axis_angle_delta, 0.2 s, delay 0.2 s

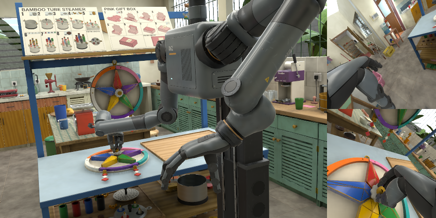R 250 -620 892, 0 -1 -100, -74 -67 0, 17, tips 15 30 123, 25 62 124, 6 65 125, -14 43 56. L 301 367 1083, 18 -10 -98, -86 47 -20, 96, tips 17 13 122, 29 -106 123, 6 -107 125, -18 -107 121. Base. Camera 602 953 1381, -38 -91 -18, -92 39 -7

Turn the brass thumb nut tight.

right position: -0.1 0.2 0.0; rotation: 0.08 0.00 -1.00 6.5; gripper: 0.3; thumb: 0.5 1.3 -0.4; index: 0.0 -0.5 -0.1; middle: 0.0 -1.0 -0.4; ring: 0.0 0.1 0.0
left position: -0.1 0.1 0.0; rotation: -0.79 -0.61 -0.06 0.1
base: 0.0 0.0 0.0
